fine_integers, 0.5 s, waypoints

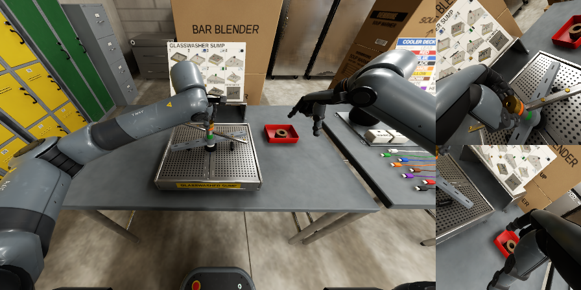R 546 -299 253, 1 0 -100, 95 32 1, 69, tips 17 -13 122, 29 101 125, 6 44 75, -13 40 67. L 589 34 222, 1 0 -100, -97 22 -1, 32, tips 17 -22 124, 26 -71 125, 6 -71 125, -13 -40 67. Base. Head 0 45. Camera 131 0 554, 71 0 -71, 0 -100 0
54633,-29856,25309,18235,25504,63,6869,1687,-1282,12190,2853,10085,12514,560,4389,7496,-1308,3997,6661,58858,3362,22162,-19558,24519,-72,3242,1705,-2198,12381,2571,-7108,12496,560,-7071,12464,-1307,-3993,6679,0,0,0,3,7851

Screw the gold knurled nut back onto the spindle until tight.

54640,-29856,25307,18237,25505,63,6918,1716,-1248,12227,2910,10420,12375,560,4418,7409,-1329,4003,6616,58905,3372,22151,-19556,24520,-72,1010,1983,-5327,11329,2448,-5176,11951,560,-5391,11821,-1307,-3993,6379,6,0,-4,24,7842
